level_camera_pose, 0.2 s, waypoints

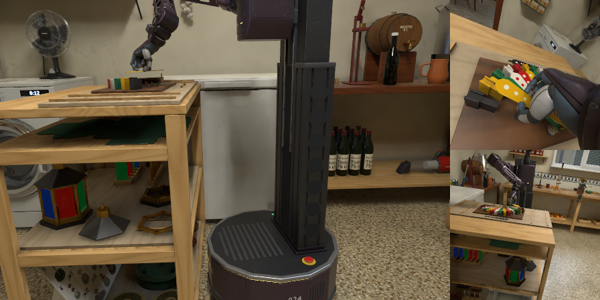R -303 38 1202, -10 98 -18, -87 0 49, 12, tips 14 21 91, 14 55 92, 6 37 58, -8 35 52, -18 33 47. Base. Camera 944, -1 27 96, 100 2 0
R424509551490598482413500549012t500500500i500500500m500500500r500500500l500500500 B500500500

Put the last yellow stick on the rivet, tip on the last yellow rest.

R424511550489598482413500549009t500502499i501496499m500500501
